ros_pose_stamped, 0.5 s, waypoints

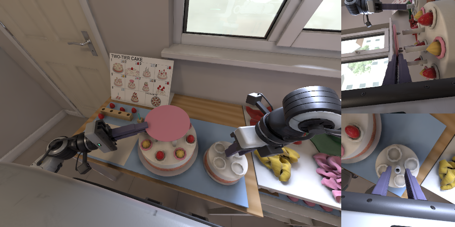R 364 -157 155, 13 5 -99, 36 -93 0, 36. L 352 173 206, 55 -83 0, 0 -1 -100, 4. Base. Camera 146 20 548, 64 17 -75, 26 -97 0
right_pose: {position: {x: 0.3641, y: -0.1566, z: 0.1546}, orientation: {x: -0.981, y: -0.183, z: -0.067, w: 0.014}}
right_gripper: {position: 0.0362}
left_pose: {position: {x: 0.3522, y: 0.1733, z: 0.2058}, orientation: {x: -0.207, y: 0.674, z: -0.679, w: 0.202}}
left_gripper: {position: 0.0044}
base: {forward: 0.0000, left: 0.0000, turn_left: 0.000}

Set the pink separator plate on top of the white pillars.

right_pose: {position: {x: 0.3642, y: -0.1564, z: 0.1547}, orientation: {x: -0.981, y: -0.183, z: -0.067, w: 0.014}}
left_pose: {position: {x: 0.3522, y: 0.1733, z: 0.1945}, orientation: {x: -0.208, y: 0.673, z: -0.680, w: 0.203}}
left_gripper: {position: 0.0002}
base: {forward: 0.0001, left: 0.0000, turn_left: -0.001}
